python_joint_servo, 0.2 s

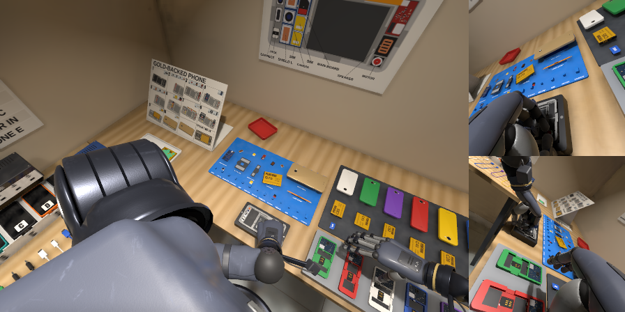R joints 26 25 -35 85 84 -76 -73, 460 -65 89, -4 26 -97, -13 96 26, 96, tips 15 -12 123, 21 106 124, 4 106 125, -13 107 122, -28 104 102. L joints -16 17 -42 117 -40 -86 86, 331 141 20, 12 -1 -99, -77 -63 -8, 0, tips 18 -36 106, 19 -56 108, 6 -44 69, -10 -41 61, -21 -40 55. Torso joints 815. Base. Head 51 51. Camera 98 59 717, 39 49 -78, 78 -62 0
right.servo_j([0.455, 0.436, -0.614, 1.485, 1.458, -1.325, -1.277])
right.gripper.move(0.096)
right.move_thumb(0.015, -0.012, 0.123)
right.move_index(0.021, 0.106, 0.124)
right.move_middle(0.004, 0.106, 0.125)
right.move_ring(-0.013, 0.107, 0.122)
right.move_little(-0.028, 0.104, 0.102)
left.servo_j([-0.273, 0.296, -0.736, 2.050, -0.691, -1.497, 1.494])
left.gripper.move(0.000)
left.move_thumb(0.018, -0.036, 0.106)
left.move_index(0.019, -0.056, 0.108)
left.move_middle(0.006, -0.044, 0.069)
left.move_ring(-0.010, -0.041, 0.061)
left.move_little(-0.021, -0.040, 0.055)
torso.move(0.815)
base.move(0.000, 0.000, 0.000)
head.move(0.898, 0.891)

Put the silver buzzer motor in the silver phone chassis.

left.move_thumb(0.018, -0.034, 0.106)
left.move_ring(-0.010, -0.041, 0.062)
left.move_little(-0.021, -0.040, 0.056)
head.move(0.896, 0.891)
